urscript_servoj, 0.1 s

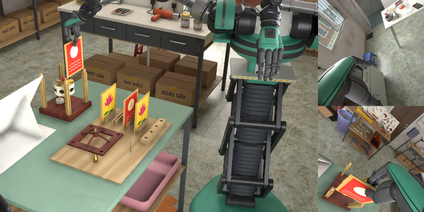R joints 54 124 -72 73 77 -68 72, 85 -849 356, 0 -1 -100, -36 -93 1, 0, tips 15 39 124, 24 53 126, 6 54 125, -10 41 57, -22 41 52. L joints 117 8 -88 81 -101 89 -106, 488 -92 483, 0 0 -100, -100 0 0, 96, tips 15 12 123, 21 -106 124, 4 -106 125, -13 -107 122, -28 -104 102. Torso joints 364. Base. Camera 1775 -304 1056, -86 -8 -50, -11 99 3
servoj([0.9449, 2.1565, -1.2511, 1.2730, 1.3484, -1.1797, 1.2566]) # right
rq_move(254) # right
set_thumb([0.015, 0.039, 0.124]) # right
set_index([0.024, 0.053, 0.126]) # right
set_middle([0.006, 0.054, 0.125]) # right
set_ring([-0.010, 0.041, 0.057]) # right
set_little([-0.022, 0.041, 0.052]) # right
servoj([2.0416, 0.1317, -1.5287, 1.4193, -1.7665, 1.5562, -1.8557]) # left
rq_move(0) # left
set_thumb([0.015, 0.012, 0.123]) # left
set_index([0.021, -0.106, 0.124]) # left
set_middle([0.004, -0.106, 0.125]) # left
set_ring([-0.013, -0.107, 0.122]) # left
set_little([-0.028, -0.104, 0.102]) # left
set_torso([0.364])
set_base([0.000, 0.000, 0.0000])

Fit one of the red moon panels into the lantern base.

servoj([0.9397, 2.1454, -1.2763, 1.2844, 1.3297, -1.1631, 1.2970]) # right
rq_move(255) # right
set_thumb([0.016, 0.046, 0.122]) # right
set_index([0.023, 0.049, 0.124]) # right
set_middle([0.006, 0.051, 0.123]) # right
set_ring([-0.011, 0.042, 0.057]) # right
set_little([-0.021, 0.041, 0.053]) # right
servoj([2.0416, 0.1324, -1.5285, 1.4204, -1.7664, 1.5562, -1.8554]) # left
